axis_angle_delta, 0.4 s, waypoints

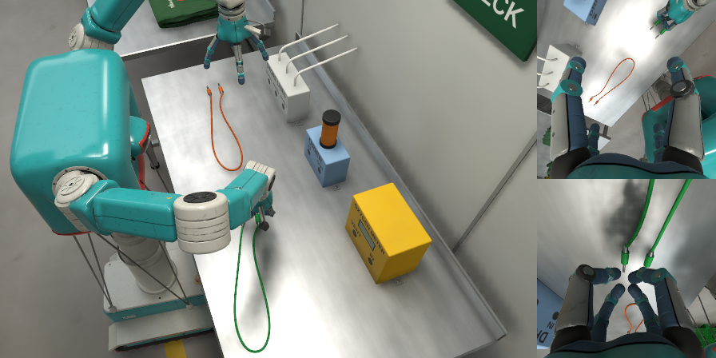R 417 -196 77, -1 23 -97, -72 67 16, 18, tips 0 -19 120, 12 0 118, 0 12 118, -12 0 118. L 419 17 425, 0 0 -100, 0 -100 0, 126, tips 0 73 123, 73 0 123, 0 -73 123, -73 0 123. Base. Camera 328 -851 1107, 11 58 -80, 98 -20 -1

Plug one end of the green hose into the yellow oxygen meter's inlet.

right position: 0.0 0.0 -0.3; rotation: -0.17 -0.32 -0.93 0.2; gripper: 3.9; thumb: 0.0 -0.7 0.3; index: 1.4 0.0 0.5; middle: 0.0 1.4 0.5; ring: -1.4 0.0 0.5
left position: 0.0 -0.1 0.0
base: 0.0 0.0 0.0
